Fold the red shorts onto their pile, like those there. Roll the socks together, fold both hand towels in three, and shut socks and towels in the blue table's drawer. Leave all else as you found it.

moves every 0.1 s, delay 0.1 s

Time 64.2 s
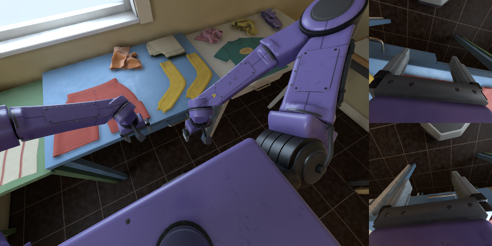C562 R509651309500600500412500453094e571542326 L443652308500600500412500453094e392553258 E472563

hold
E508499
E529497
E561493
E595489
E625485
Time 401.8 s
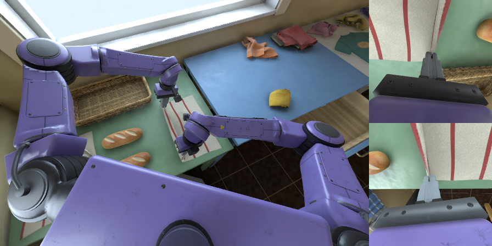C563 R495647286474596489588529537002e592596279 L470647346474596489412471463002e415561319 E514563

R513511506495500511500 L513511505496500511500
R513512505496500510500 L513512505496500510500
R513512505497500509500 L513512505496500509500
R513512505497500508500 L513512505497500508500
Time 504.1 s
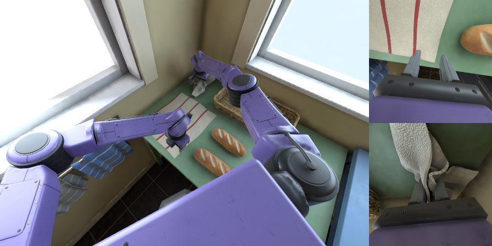C557 R524658425518593531414499552021e544585332 L488651310497600503573504432045e414579275 E474557

R500500500500500499490
R500500500500500500490
R500497499
R499492498499500500500
R499484497
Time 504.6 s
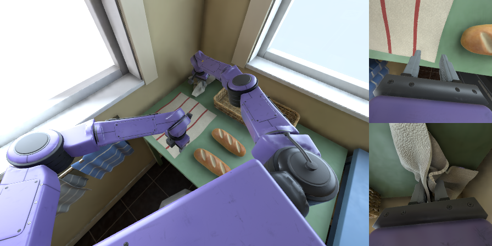C557 R524657425518593531414499552020e545584332 L488651309497600503573504432045e414579275 E474557

R497478496
R497472495
R497468494499500500500
R498466493e517484501
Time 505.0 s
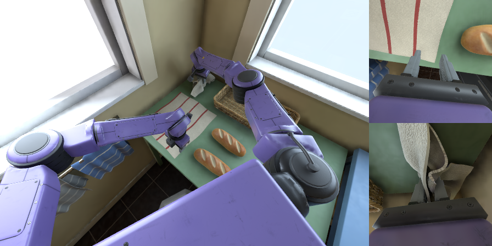C557 R524652424518593531414500552020e548581333 L488651309497600503573504432045e414579275 E474557

R498466493e515482500
R498466493e514483500
R498466493499501500500
R499466492498502501500
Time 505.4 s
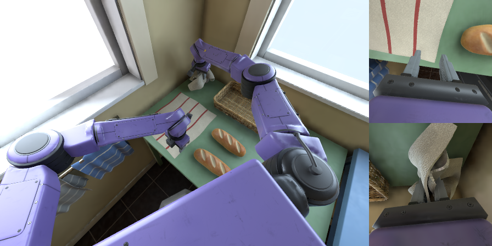C557 R523641422518594530414499552020e554575333 L488651309497600503573504432045e414579275 E474557

R498466491497503501500
R499467491497503502500
R500467490496504502500
R501467489496504502500
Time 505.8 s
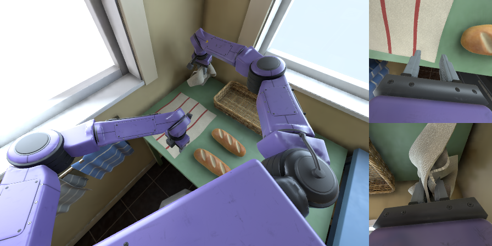C557 R522629419517595528416499554020e557568332 L488651309497600503573504432045e414579275 E474557

R502467488496504502500
R503467487496504502500
R504468487496505502500
R504468486496505502500
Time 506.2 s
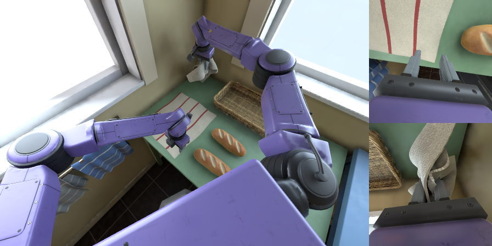C557 R523619415515596523418499557020e560563332 L488651309497600503573504432045e414579275 E474557

R504468486496505502500
R505470486496504502500
R505472486497504501500
R504477488497503501500
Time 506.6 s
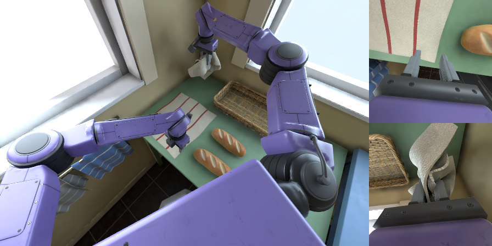C557 R524609411514597519421499561020e563558330 L488651309497600503573504432045e414579275 E474557

R503483491498503501500
R502490495
R501495497
hold
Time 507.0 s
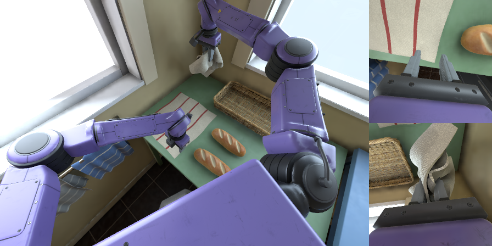C557 R525604408513598517422499563019e565556329 L488651309497600503573504432045e414579275 E474557

hold
R500499500499501499500
hold
hold
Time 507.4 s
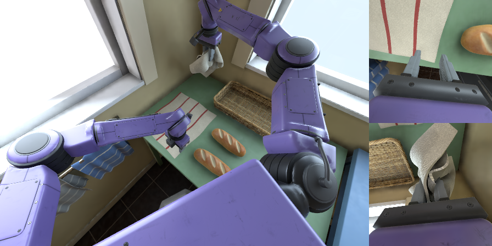C557 R525603408513598516423499563019e564556329 L488651309497600503573504432045e414579275 E474557

hold
R500500499
hold
hold
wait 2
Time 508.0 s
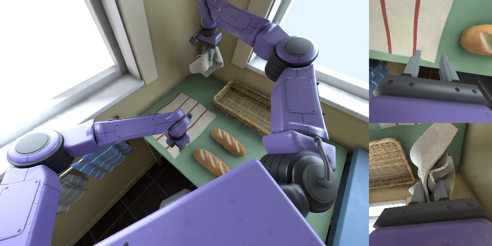C557 R525603408513598516423500563019e564556329 L488651309497600503573504432045e414579275 E474557

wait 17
R505499496500502500500
R510499491500504500500
R519499485499507501500
R525498479498509502500
R531498475498511502500
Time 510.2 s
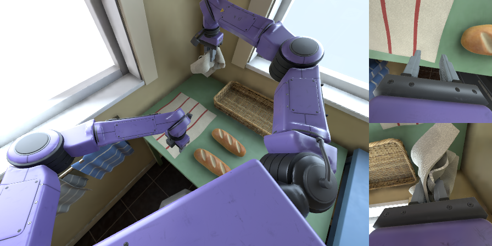C557 R529603405513598515425500567019e571555327 L488651309497600503573504432045e414579275 E474557

R535498472498512502500
R537498470497513502500
R538498469497513502500e541509480
R538498469497514502500e540511478
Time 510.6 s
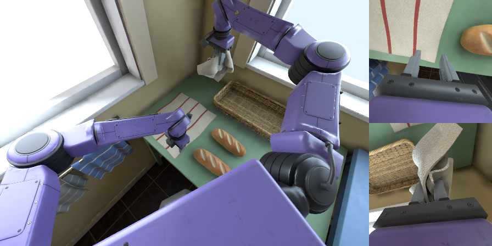C557 R540603397512599512434499575019e584556322 L488651309497600503573504432045e414579275 E474557

R538499469497514502500e538512477
R538499469498514502500
R539499469498514502500
R539499469497514502500
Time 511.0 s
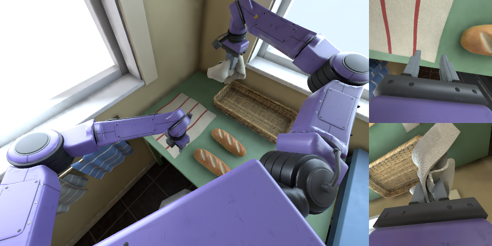C557 R550602388511599509444499583019e593559316 L488651309497600503573504432045e414579275 E474557

R539499469497513502500
R538499470497513502500
R538500470498513502500
R538500470498514502500
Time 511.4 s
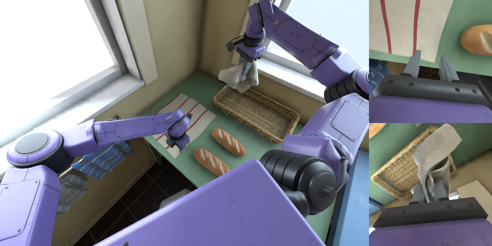C557 R564602378509599505457499590018e606565305 L488651309497600503573504432045e414579275 E474557

R539500470499514502500
R539500470499513502500
R539500471499513502500
R539500471499513502500
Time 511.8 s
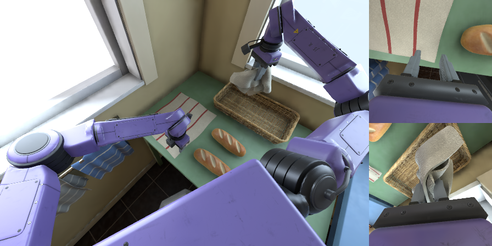C557 R576602368507600503470499595018e613574296 L488651309497600503573504432045e414579275 E474557

R540500471499513501500
R540500471499513501500
R540500471499513501500e512514466
R540500472499513502500e511508466
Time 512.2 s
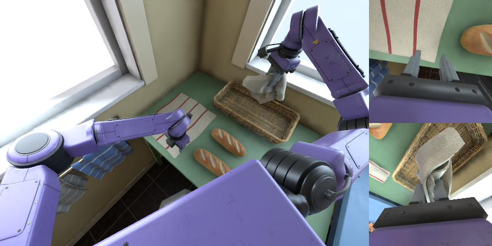C557 R589602359505600502483499599018e617582286 L488651309497600503573504432045e414579275 E474557

R540501472499513502500e511502463
R540501472499513502500e510498462
R540501471499514501500e509494461
R539500471499514501500e507494463
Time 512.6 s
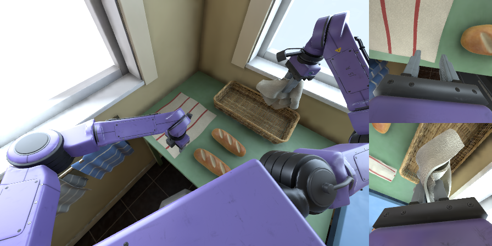C557 R601603351502600501496499600018e620582274 L488651309497600503573504432045e414579275 E474557

R539500471499513501500e505495464
R539500471499512501500e504493463
R540501470500512501500e502495464
R542502468500511500500e501495464
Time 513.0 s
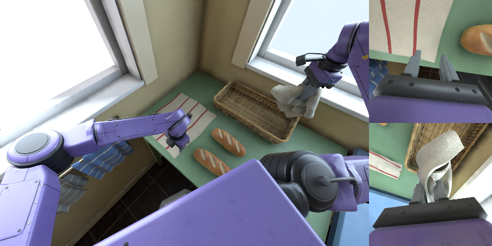C557 R614603341501600500509500600018e621580263 L488651309497600503573504432045e414579275 E474557

R544503467500511500500
R545505465500510500500
R546506464500509500500
R545507464499509500500
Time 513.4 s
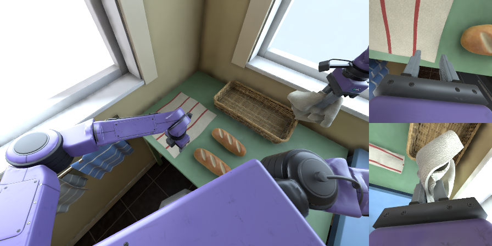C557 R628603331500600500520500598018e621579251 L488650309497600503573504432045e414579275 E474557

R544508466499509500500
R540510469499510499500
R535511473500509499500
R528513479500509499500
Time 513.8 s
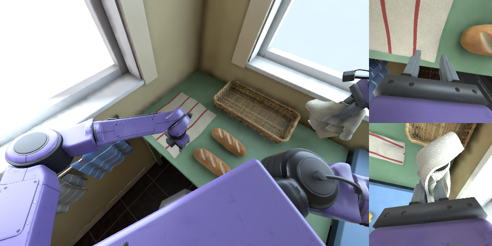C557 R642606321500600500529500596018e620579244 L488650309497600503573504432045e414579275 E474557

R520516485500508500500
R514523490
R510531494e495521495
R507541496e494527497
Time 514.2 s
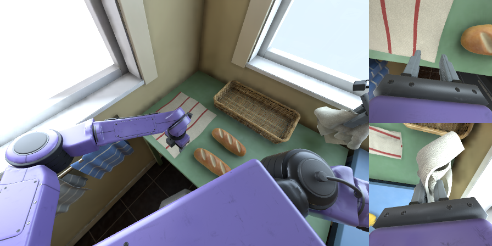C557 R648611316500600500535500593018e619581242 L488650309497600503573504432045e414579275 E474557

R506549497
R504553498
R502554499
R501552500
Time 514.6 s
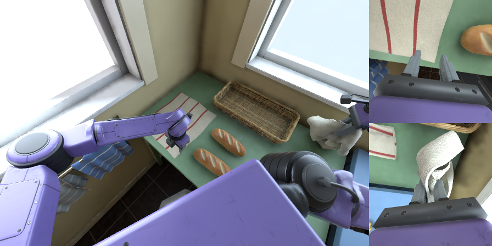C557 R650626315500600500536500593018e617591241 L488651309497600503573504432045e414579275 E474557

R500549500
R500545500
R499541500e490524501
R499534500
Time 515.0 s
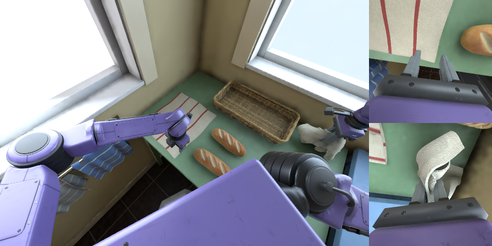C557 R651644315500600500536500593018e613601240 L488651309497600503573504432045e414579275 E474557

R499526500
R500515500
hold
R500502499
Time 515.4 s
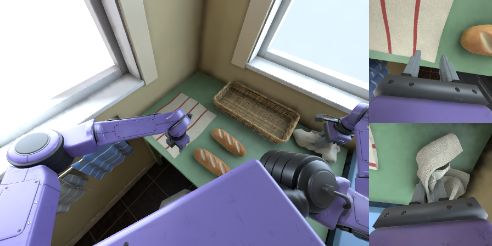C557 R651652315500600500536500593018e612605241 L488651309497600503573504432045e414579275 E474557

hold
hold
hold
hold
R500502500500501500522
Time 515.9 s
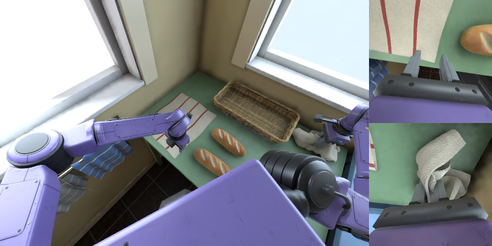C557 R651653315500600500536500593018e612605241 L488651309497600503573504432045e414579275 E474557

R500505500500501500540
R500505500500501500540
hold
hold
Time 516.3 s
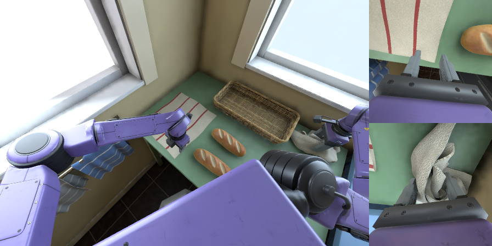C557 R651654315500600500537500593062e611605241 L488651309497600503573504432045e414579275 E474557

R500499500
R500491500
R499481500500499500500
R499466500
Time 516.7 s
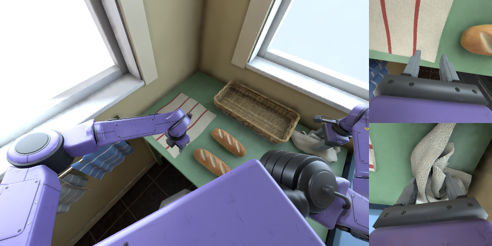C557 R651652315500600500537500593062e612604241 L488651309497600503573504432045e414579275 E474557

R498454499
R498445500500498500500
R497443500e510472499
R496448500500498500500e508475499
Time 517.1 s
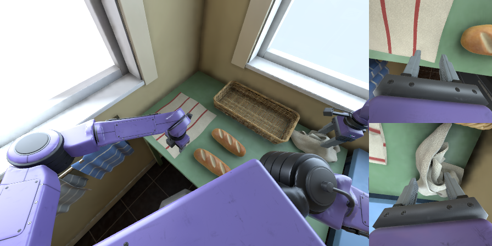C557 R650636315500600500535500594062e615596240 L488651309497600503573504432045e414579275 E474557

R495456500500498500500e507478501
R492468502500495500500e505483500
R488478504500492500497e504488502
R480485509500489500500
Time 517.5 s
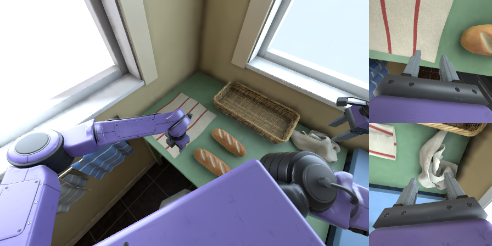C557 R648624315501600500531500595059e617590240 L488651309497600503573504432045e414579275 E474557

R471488515500488500500
R462490521500487500500
R454491526500487501500
R447492530500487501500
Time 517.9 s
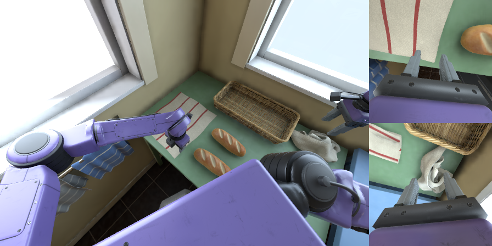C557 R638621321501600500518500598059e618589242 L488651309497600503573504432045e414579275 E474557

R443493533500487501497
R440494534500487500500
R439495533500487500500
R440497532500487500500
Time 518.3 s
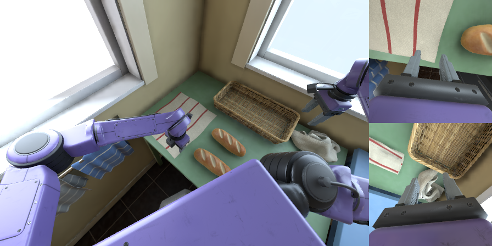C557 R619619331501600500503500600056e620588251 L488651309497600503573504432045e414579275 E474557

R442498529500487500500
R445499526500486501500e501501536
R446499524500486501497e500501535
R446500522500485501500
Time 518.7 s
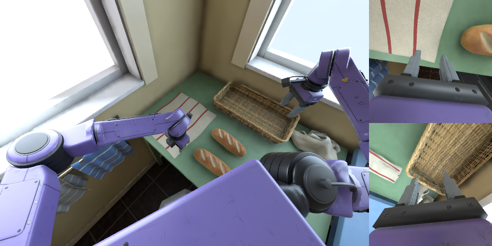C557 R601618340500600500488500599053e620588262 L488651309497600503573504432045e414579275 E474557

R445502520501485500500
R443503519501485500500
R442504517501485500497
R441505516500485501500
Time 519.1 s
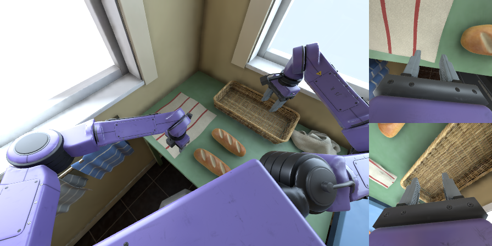C557 R583619346501600500472500596050e619586274 L488651309497600503573504432045e414579275 E474557

R442507515500485501500
R442508514500485501500
R444509513500485501500
R446510512500485500500
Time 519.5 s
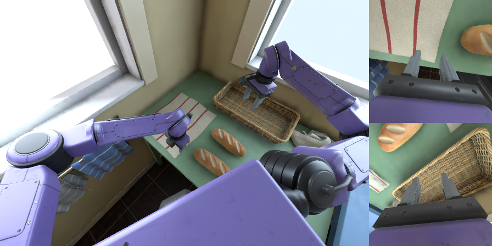C557 R567621350501600500458500591050e617583283 L488651309497600503573504432045e414579275 E474557

R449511511500486501496
R452512509501486501500
R456514508501486501500
R461517507501487501500
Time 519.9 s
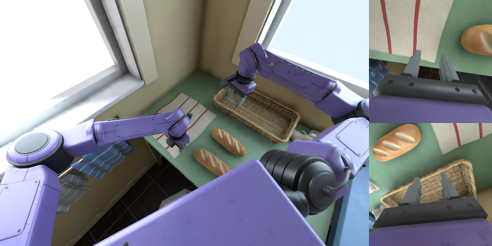C557 R551625354501600500444501583046e613576296 L488651309497600503573504432045e414579275 E474557

R465523507501488502500
R468532506501490502500
R471541506502491502500
R475547505502492502500
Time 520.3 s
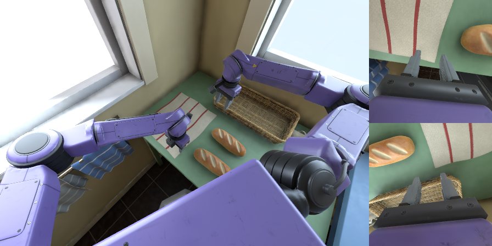C557 R539634356500600501433499574046e606569306 L488651309497600503573504432045e414579275 E474557

R479548504502492502500
R484542502501494502500
R489533502501495502500
R493521501
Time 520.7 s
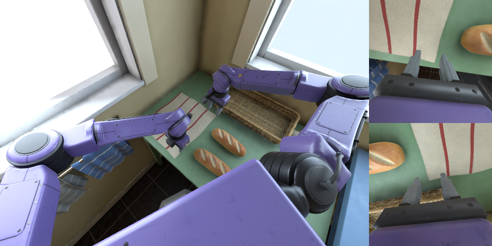C557 R533647357499600502428498570046e602568311 L488651309497600503573504432045e414579275 E474557

R497511500
hold
hold
hold
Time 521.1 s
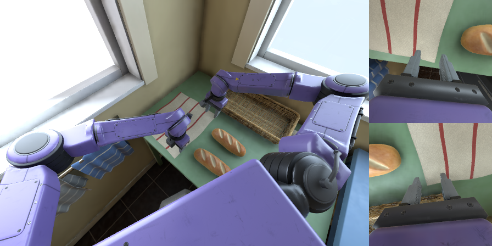C557 R532651357497600502427496568046e600569312 L488651309497600503573504432045e414579275 E474557

hold
R500502500 L500502500
R500504500 L500504499
R500508500 L500508499
R500511500 L500511499
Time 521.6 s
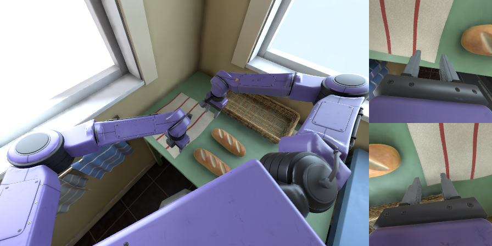C557 R532652357497600502427496568046e600569313 L488652309497600503573504432045e414580275 E474557

R500514500 L500514500
R500516500 L500516500
R500517500 L500517500
R500517500 L500517500
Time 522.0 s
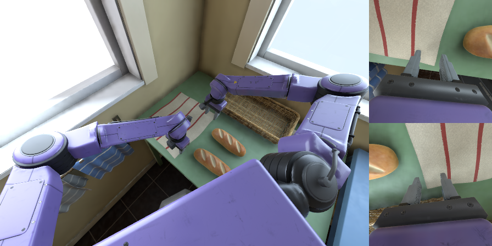C557 R532657357497600502427497568046e599570314 L488656309497600503573504432045e415582275 E474557

R500516500 L500516500
R500514499 L500514499
R500512500 L500512499
R500509499 L500509499
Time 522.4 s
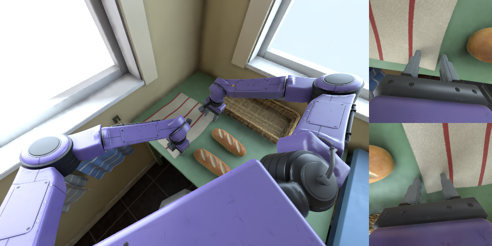C557 R532661357497600502427496568046e598570315 L488661309497600503573504432045e415584274 E474557

L500506500
hold
hold
R499503500
hold
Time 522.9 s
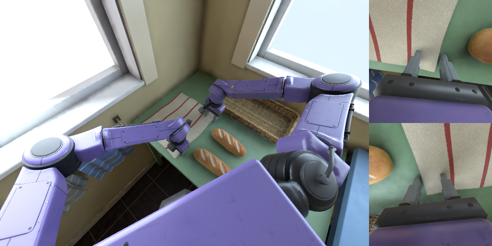C557 R532662358498600502427497568046e597571316 L488662309498600502573503432044e415586275 E474557

L500503500500500500500
hold
hold
R499503500500500500495 L500503501500500500496
R498503501 L499503502
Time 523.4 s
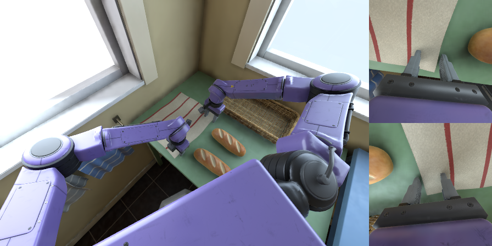C557 R532662357498600502427498568042e597571316 L488662310498600502573503432043e415586275 E474557

R496502503501500501494 L498503503500500501493
R495502504 L496503504
R494502505501500501494 L495502505501500501494
R494502506 L494502505
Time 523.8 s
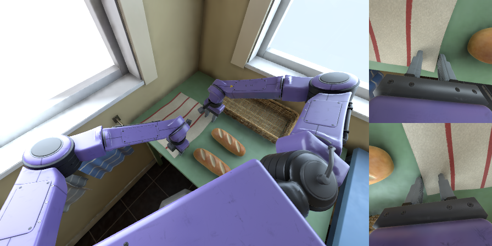C557 R531662358498600502427497568031e595570317 L487662310498600502573503432031e415586275 E474557

R494502506501500501494 L494502505501500500494
R494502506 L494503505
R495502505501501501494 L494502505500500500495
R496502505 L494502505
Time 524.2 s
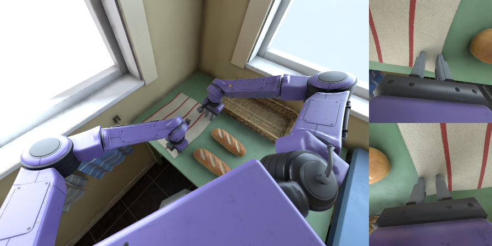C557 R530662359498600502426497568021e594570318 L486662311498600502573503432021e414586275 E474557

R496502504500501500494 L494502506500500501494
R496502505 L495502505
R496502504501500500494 L495502505501500501495
R496502504 L495502505
